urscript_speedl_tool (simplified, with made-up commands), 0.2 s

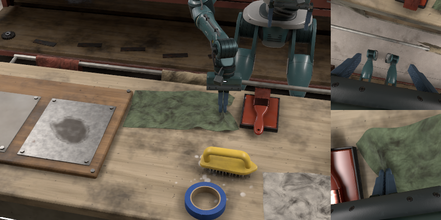R 166 1026 1182, -1 96 -26, -100 1 9, 3. L 398 844 1403, 0 100 0, -98 0 22, 110. Camera 1902, -2 66 75, 100 2 0

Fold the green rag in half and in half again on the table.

right: speedl(in_tool([0.018, 0.006, -0.053, 0.27, -0.03, 0.07]), a=5)
right: rq_move(245)
left: speedl(in_tool([0.000, 0.000, 0.000, 0.00, 0.00, 0.00]), a=5)
left: rq_move(0)
